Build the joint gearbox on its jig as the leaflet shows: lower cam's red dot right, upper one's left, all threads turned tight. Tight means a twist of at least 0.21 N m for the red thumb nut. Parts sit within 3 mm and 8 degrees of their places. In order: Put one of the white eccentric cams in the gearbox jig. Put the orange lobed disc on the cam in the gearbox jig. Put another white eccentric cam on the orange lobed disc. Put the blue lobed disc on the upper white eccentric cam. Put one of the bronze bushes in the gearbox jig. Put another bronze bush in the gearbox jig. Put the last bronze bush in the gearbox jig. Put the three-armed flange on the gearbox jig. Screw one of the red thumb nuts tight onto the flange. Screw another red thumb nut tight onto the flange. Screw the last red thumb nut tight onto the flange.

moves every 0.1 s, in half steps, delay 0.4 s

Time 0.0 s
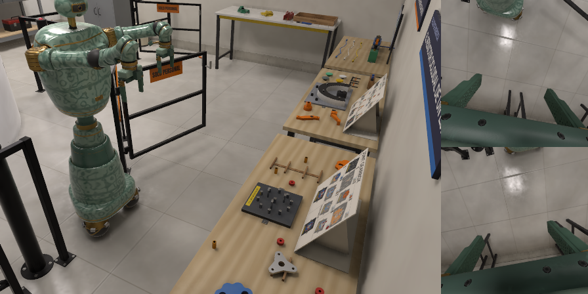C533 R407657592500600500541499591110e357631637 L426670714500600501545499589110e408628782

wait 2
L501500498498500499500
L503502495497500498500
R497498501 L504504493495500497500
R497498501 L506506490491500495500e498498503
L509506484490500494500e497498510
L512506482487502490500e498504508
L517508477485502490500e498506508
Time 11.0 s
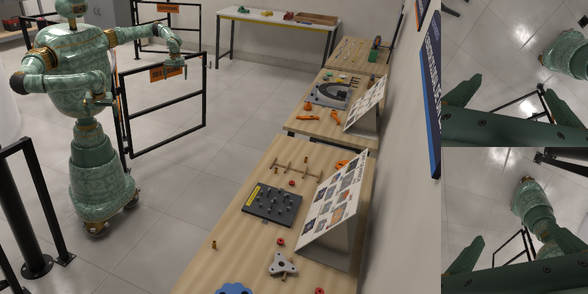C533 R364689598491596525403497476110e297636573 L436690732500600500400500494110e403632796

R497500473487484495500
R499500486492492498500
hold
hold
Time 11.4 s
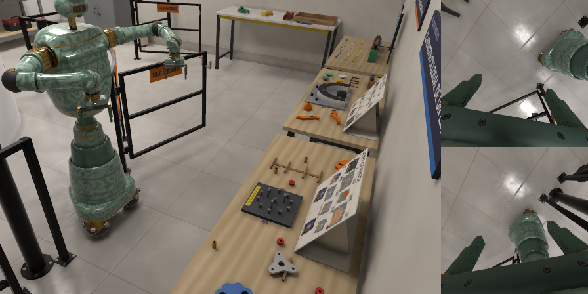C533 R363691586499600504410501456110e292634572 L437691732500600500400500494110e403632796

hold
hold
R497498501
hold
hold
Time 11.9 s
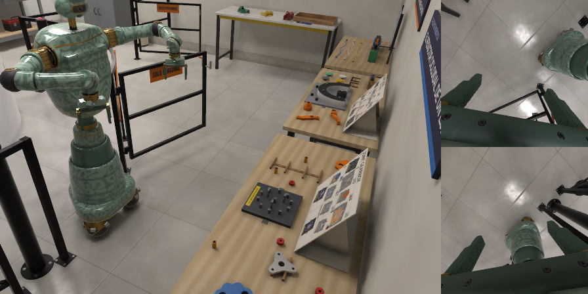C533 R363691584500600500412500452110e291634572 L437690732500600500400500494110e403632796

R499498502
hold
B501500500
B502499500
B503498500
B504498501
B505498501
B506498500
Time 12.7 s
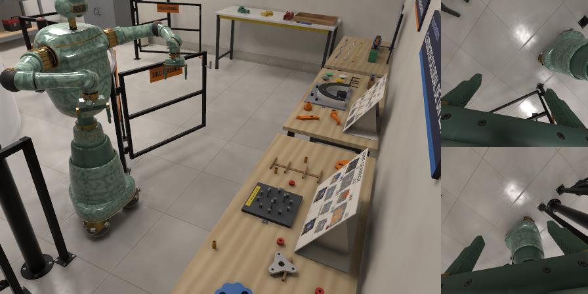C533 R363690584500600500412500452110e291634572 L437690732500600500400500494110e403632796

B506497500
B507497501
B508497501
B509496501
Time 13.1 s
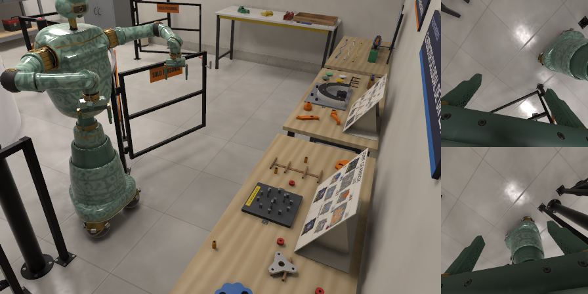C533 R365690582500600500412500452110e293634570 L438690730500600500400500493110e404632794

B510495501
B511495501
B511495501
B512495501
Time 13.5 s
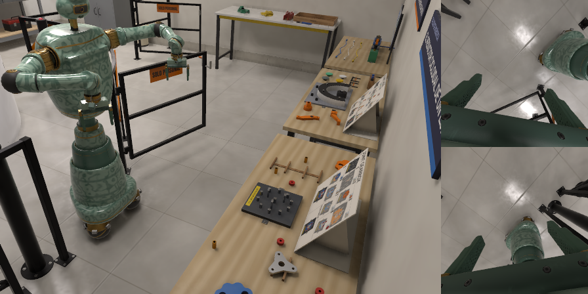C533 R367690580500600500412500452110e296634567 L441691727500600500400500493110e407632791

B513495502
R500500500 B514494502
B515493501
B515493501
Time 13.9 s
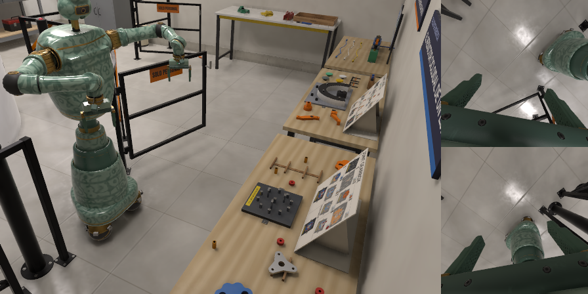C533 R371690576500600500412500452110e300634563 L444690724500600500400500493110e410632787

B516493502
B517493502
B517493502
B518492502
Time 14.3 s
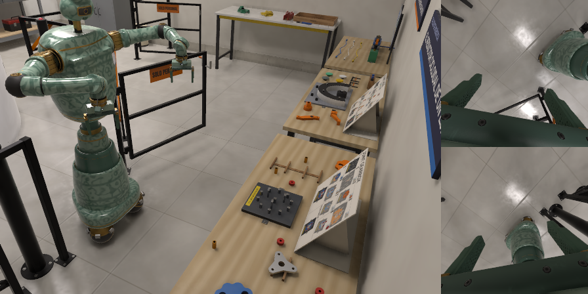C533 R377691570500600500413500451110e305634558 L449691719500600500400500492110e414632782

B519491502
B520491502
B520491502
B521491502
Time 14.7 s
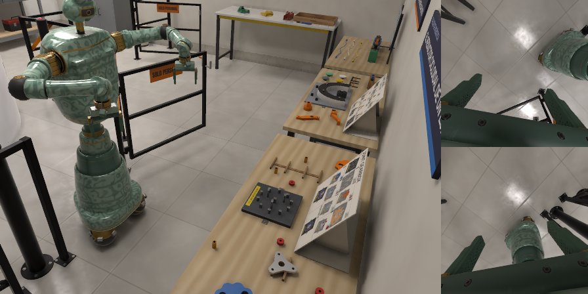C533 R383690565500600500413500451110e311634551 L454691713500600500400500492110e419632777

B522491502
B522490502
B522490502
B523490502
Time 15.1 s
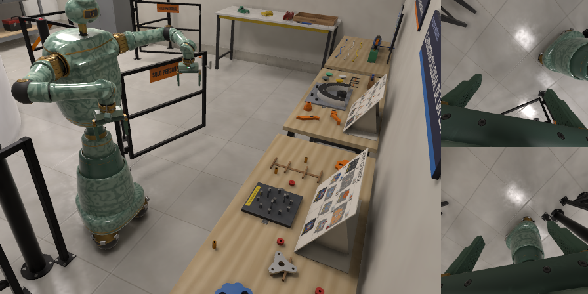C533 R390690558500600500413500450110e319634544 L460690707500600500400500491110e425632770

B524490502
B524489503
B525489503
B526489502
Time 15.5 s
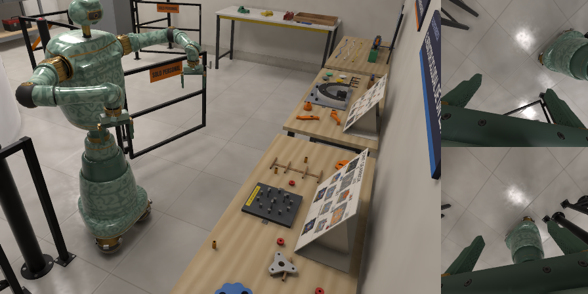C533 R398690550500600500414500450110e327634536 L467690699500600500400500490110e432632762

B526489502
B526489503
B526488503
B527488503
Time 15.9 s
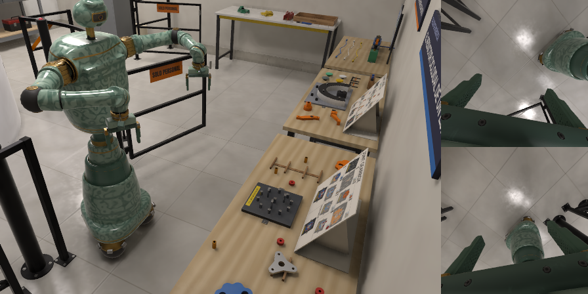C533 R407690541500600500414500449110e336634526 L475690691500600500401500490110e439632754

B528488503
B528488503
B528488503
B528487503
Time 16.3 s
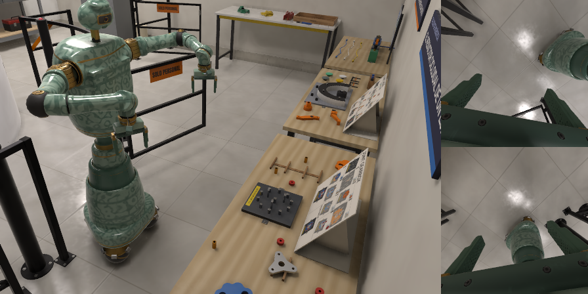C533 R417690532500600500414500448110e346634517 L484690683500600500401500489110e447632746

B528487503
B529488503
B529488503
B529487503
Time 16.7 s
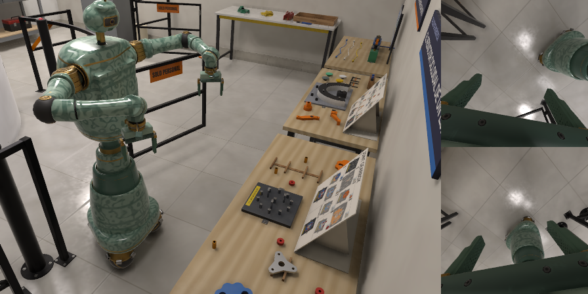C533 R427690523500600500415500448110e357634507 L493691674500600500401500488110e455632736

B530487503
B530487502
B529487502
B530487503
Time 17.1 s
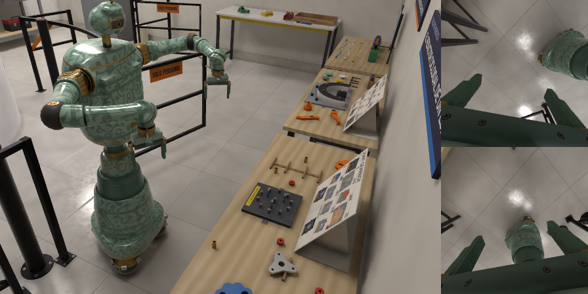C533 R438690514500600500415500447110e368634497 L502691666500600500401500487110e464632727

B530487503
B530487503
B530487503
B530487503
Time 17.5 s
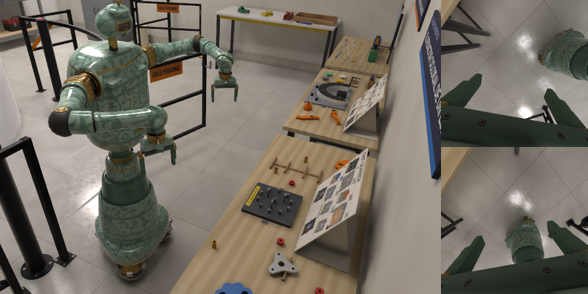C533 R449690504500600500416500446110e379634486 L512690656500600500401500486110e474632717

B530487503
B530487503
B530487503
B529487503
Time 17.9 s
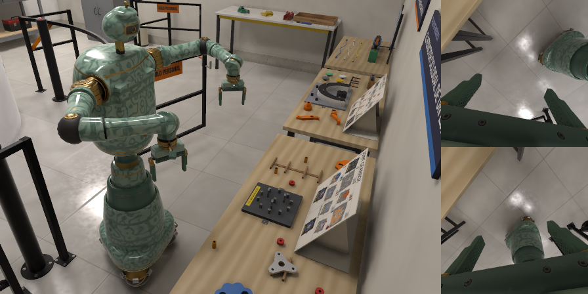C533 R461691494500600500416500445110e390634476 L522690647500600500401500485110e483632708

B529487503
B529487503
B529487503
B529487503
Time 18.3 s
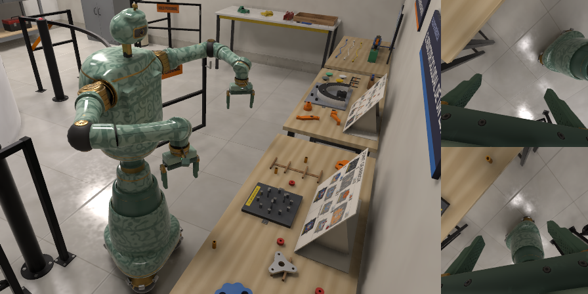C533 R472691484500600500417500445110e402634466 L532691638500600500401500484110e492632699

B529488503
B529488503
B528487503
B528488503
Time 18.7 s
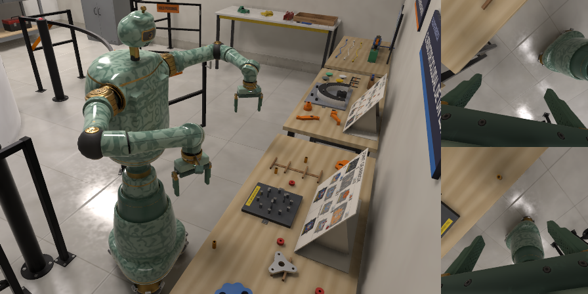C533 R483691475500600500417500444110e413634456 L542691629500600500401500483110e501632689

B528488503
B527488503
B526488503
B526488502
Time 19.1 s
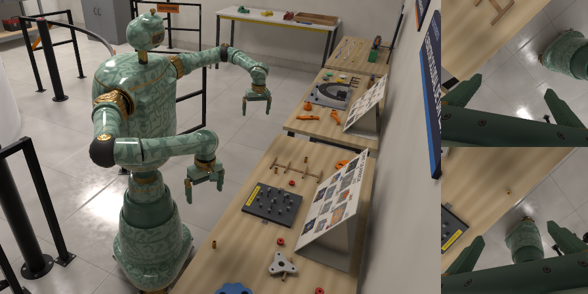C533 R494691466500600500418500443110e424634446 L551690621500600500402500482110e511632681

B526489502
B526489503
B525489503
B525489502
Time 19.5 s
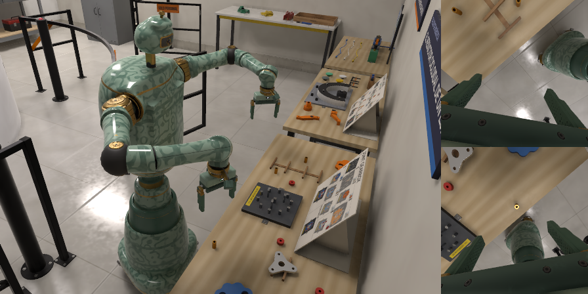C533 R504690458500600500418500442110e435634437 L560690613500600500402500482110e519632672

B524490502
B523490503
B523490503
B523490502
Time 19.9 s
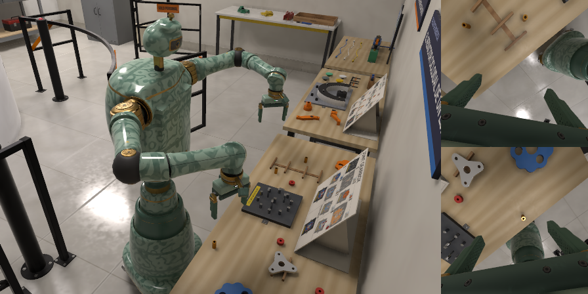C533 R514690450500600500419500442110e445634429 L569691606500600500402500481110e527632665

B522490502
B521491502
B520491502
B520491502
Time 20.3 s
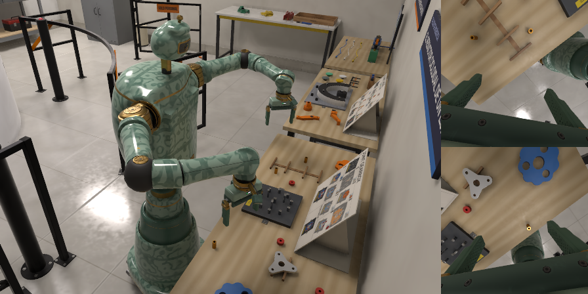C533 R524690443500600500419500441110e454634421 L577690599500600500402500480110e535632658

B519492502
B518492502
B518492502
B517493502
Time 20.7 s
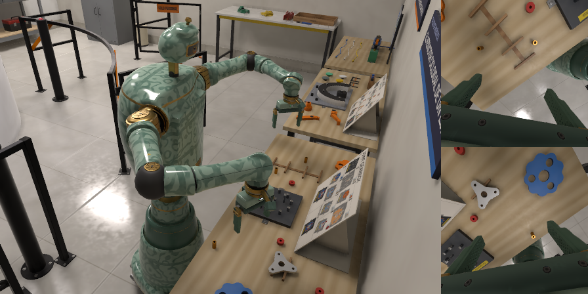C533 R532690437500600500420500440110e463634415 L584690593500600500402500480110e542632652

B517493501
B516493501
B515493502
B514494502
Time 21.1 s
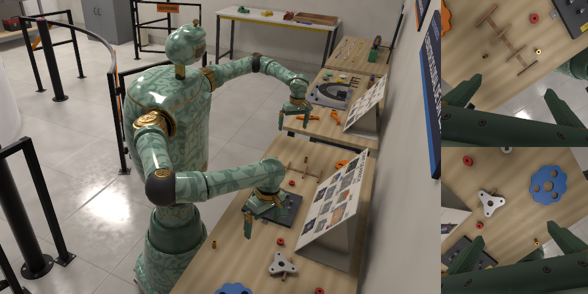C533 R539691432500600500420500440110e470634409 L590690588500600500402500479110e547632647

B513494501
B512494501
B512495501
B511495501
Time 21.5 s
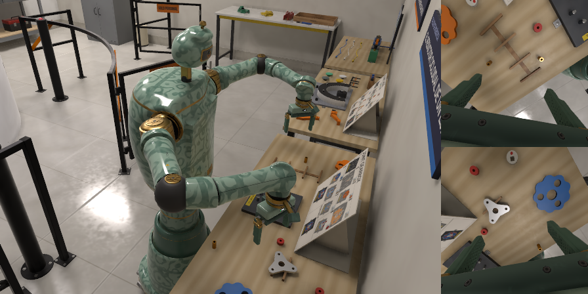C533 R545691427500600500420500440110e476634404 L596690584500600500402500478110e553632642

B510496501
B510496501
B509496501
B507497501
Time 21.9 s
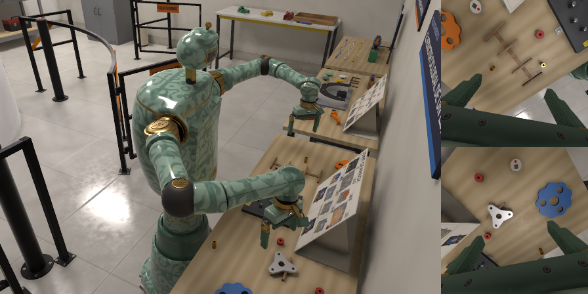C533 R550691423500600500420500439110e481634400 L600691580500600500402500478110e557632639

B506497501
B506497501
B505498500
B504498500
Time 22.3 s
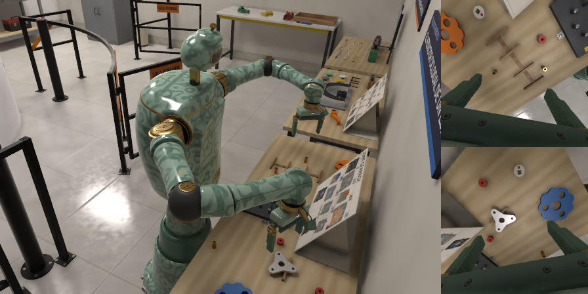C533 R553691421500600500421500439110e484634398 L603691578500600500402500478110e559632636

B504498500
hold
B501500500
hold
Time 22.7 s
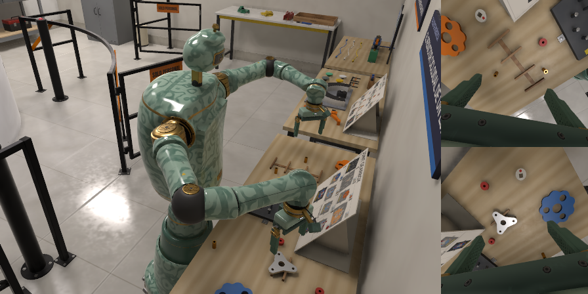C533 R555691419500600500421500439110e486634396 L605691577500600500403500478110e561632635

hold
hold
R501514489500500500460
R503532479500500500460
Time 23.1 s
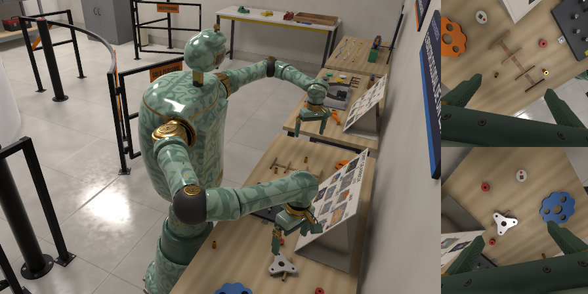C533 R556690419500600500421500439110e487634396 L605690576500600500403500478110e562632634

R505558462500500500460
R509580446498500499469
R510594437
R511598435
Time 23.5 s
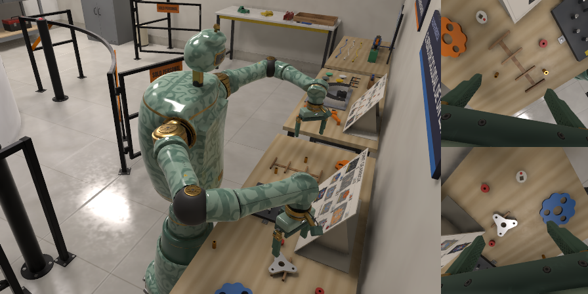C533 R556694417500600500421500439077e487635396 L605690576500600500403500478110e562632634

R511596435
R509590439
R506566456
R504542472
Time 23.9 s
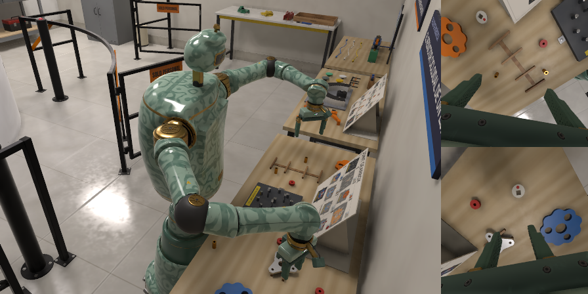C533 R559714404499600500421500439046e488643396 L605690576500600500403500478110e562632634

R502518488
R500504496
hold
hold
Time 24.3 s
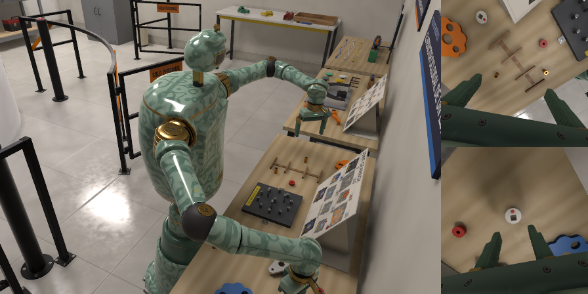C533 R560729394500600500421500439046e492650398 L605690576500600500403500478110e562632634

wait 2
R504514497
R507532495
R507542495
R505546496
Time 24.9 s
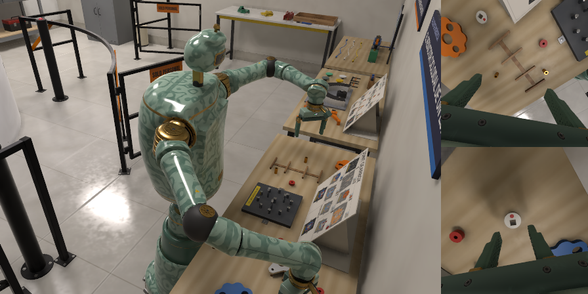C533 R560730393500600500421500439046e492651398 L605691576500600500403500478110e562632634

R503538499
R500524500
R500510500
hold
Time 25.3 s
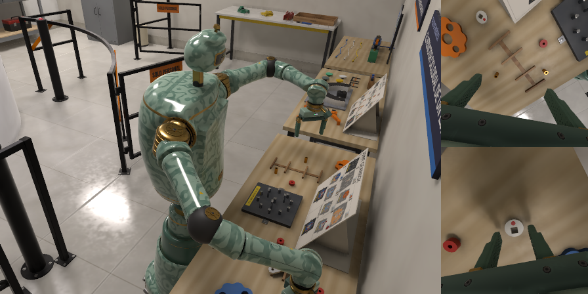C533 R562739392500600500421500439046e496655400 L605691576500600500403500478110e562632634

hold
R498498499500500500460
R498500499500500500460
R500500500500500500460
